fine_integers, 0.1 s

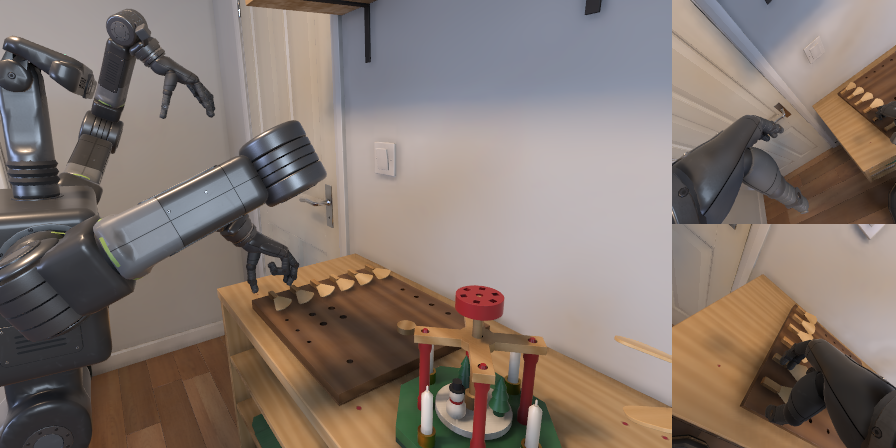R 407 21 65, 0 0 -100, 100 0 0, 64, tips 15 7 124, 24 86 125, 6 87 125, -10 40 66, -22 39 60. L 330 306 452, 0 0 -100, -100 0 0, 96, tips 15 12 123, 21 -106 124, 4 -106 125, -13 -107 122, -28 -104 102. Base. Camera 113 -785 437, 49 83 -27, 86 -52 -4
40724,2053,6464,-22159,-22249,2,6449,1507,695,12443,2389,8637,12548,599,8650,12548,-976,4044,6576,-2153,3892,5951,33011,30556,45177,22188,-22180,24,9600,1505,1200,12308,2109,-10566,12424,399,-10619,12530,-1253,-10690,12154,-2813,-10437,10222,0,0,0

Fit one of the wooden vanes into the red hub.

40784,2016,6178,-22168,-22248,6,6256,1516,953,12444,2387,8396,12548,597,8409,12549,-990,4048,6552,-2152,3932,5923,33007,30547,45181,22187,-22181,13,9600,1505,1200,12308,2109,-10565,12424,399,-10618,12530,-1253,-10691,12154,-2813,-10436,10222,2,2,1
